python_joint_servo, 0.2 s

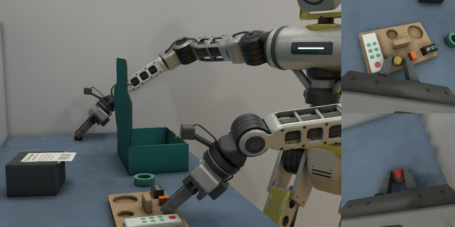R joints 59 91 -96 66 -66 13 -8, 395 -730 23, 62 -34 -71, -47 -88 0, 28. L joints 67 19 -79 60 -91 40 -28, 623 6 30, 37 -60 -71, -85 -52 0, 29. Torso joints 376. Base. Camera 1134 563 329, -67 -73 -16, -74 68 0
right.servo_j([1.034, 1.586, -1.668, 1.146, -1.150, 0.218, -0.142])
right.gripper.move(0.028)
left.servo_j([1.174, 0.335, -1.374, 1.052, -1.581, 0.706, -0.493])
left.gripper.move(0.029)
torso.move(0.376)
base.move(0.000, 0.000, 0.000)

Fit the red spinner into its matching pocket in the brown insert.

right.servo_j([1.034, 1.586, -1.668, 1.146, -1.149, 0.219, -0.143])
right.gripper.move(0.001)
left.servo_j([1.186, 0.341, -1.373, 1.062, -1.580, 0.717, -0.484])
